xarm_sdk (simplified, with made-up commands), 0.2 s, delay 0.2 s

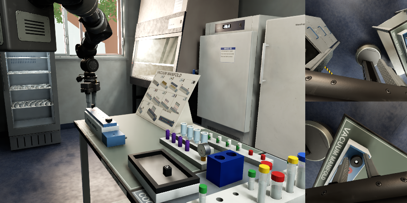R 591 -8 96, 0 0 -100, 100 -4 0, 35. L 503 384 452, 0 0 -100, 0 -100 0, 110. Base. Camera -502 -669 362, 94 28 -20, 29 -96 0
right.set_servo_cartesian([590.7, -7.5, 95.9, 179.8, 0.2, 87.8])
right.set_gripper_position(274)
left.set_servo_cartesian([502.9, 384.5, 452.0, 180.0, 0.0, 0.0])
left.set_gripper_position(850)
base.move(0.0, 0.0, 0.0)

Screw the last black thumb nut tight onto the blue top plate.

right.set_servo_cartesian([590.0, -7.8, 96.0, 179.8, 0.3, 133.3])
right.set_gripper_position(150)
left.set_servo_cartesian([503.0, 384.4, 452.0, 180.0, 0.0, 0.0])
